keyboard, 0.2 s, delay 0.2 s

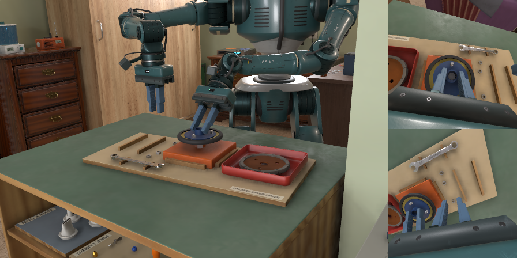R -116 260 1056, 1 100 -1, -75 1 66, 22. L 5 305 994, -44 71 -55, -78 0 62, 27. Base. Camera 396, -1 30 96, 100 4 0

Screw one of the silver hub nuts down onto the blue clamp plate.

L> d1 r1 w1 z15
